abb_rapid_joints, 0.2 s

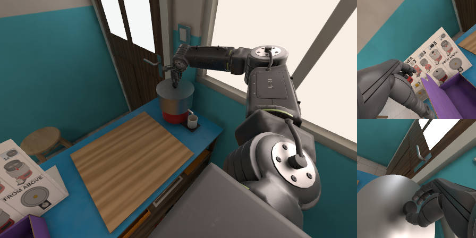R joints 105 73 -116 82 66 -53 53, 567 -527 248, 1 -1 -100, 85 -53 1, 29, tips 13 18 104, 18 60 106, 3 60 106, -11 53 102, -23 55 92. L joints 128 87 -112 125 78 -73 40, 451 346 364, 0 0 -100, -100 0 0, 81, tips 13 10 103, 18 -89 104, 3 -90 105, -11 -90 102, -24 -88 86. Torso joints 817. Base. Head -47 47. Camera 108 -59 667, 46 -50 -73, -73 -68 0
T_ROB_R: MoveAbsJ [105.4,72.5,-116.1,82.3,66.1,-52.9,52.8], vmax, fine, tool0;
T_ROB_R: g_MoveTo 29.1;
T_ROB_R: Set_thumb [12.7,18.3,104.4];
T_ROB_R: Set_index [18.1,60.3,106.0];
T_ROB_R: Set_middle [3.0,59.6,105.5];
T_ROB_R: Set_ring [-10.9,53.0,102.5];
T_ROB_R: Set_little [-22.5,54.8,91.5];
T_ROB_L: MoveAbsJ [128.5,86.5,-112.4,124.7,77.8,-72.8,40.1], vmax, fine, tool0;
T_ROB_L: g_MoveTo 80.6;
T_ROB_L: Set_thumb [12.6,10.4,103.3];
T_ROB_L: Set_index [17.7,-89.1,104.2];
T_ROB_L: Set_middle [3.3,-89.6,105.2];
T_ROB_L: Set_ring [-10.5,-90.1,102.1];
T_ROB_L: Set_little [-23.7,-87.9,85.7];
Set_torso [816.7];
Set_base [0.0,0.0,0.0];
Set_head [-47.0,47.0];

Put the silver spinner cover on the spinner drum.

T_ROB_R: MoveAbsJ [109.7,73.0,-115.7,87.1,65.5,-58.7,54.6], vmax, fine, tool0;
T_ROB_R: g_MoveTo 43.6;
T_ROB_R: Set_thumb [12.7,8.7,104.4];
T_ROB_R: Set_index [18.1,69.9,105.5];
T_ROB_R: Set_middle [3.0,69.6,105.5];
T_ROB_R: Set_ring [-10.9,68.0,102.5];
T_ROB_R: Set_little [-23.0,69.9,91.5];
T_ROB_L: MoveAbsJ [128.5,86.6,-112.5,124.7,77.8,-72.8,40.0], vmax, fine, tool0;
